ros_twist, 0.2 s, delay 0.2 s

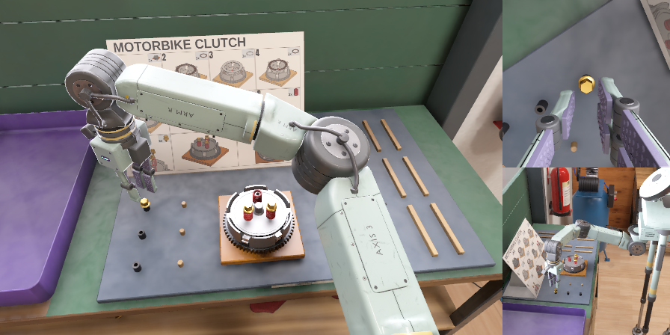R 677 360 83, 0 -1 -100, 85 -52 0, 22. Camera 225 178 590, 69 -7 -72, -10 -100 0

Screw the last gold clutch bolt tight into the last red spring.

twist: {linear: {x: -0.001, y: -0.001, z: -0.002}, angular: {x: -0.01, y: 0.01, z: 0.02}}
gripper: {position: 0.022}
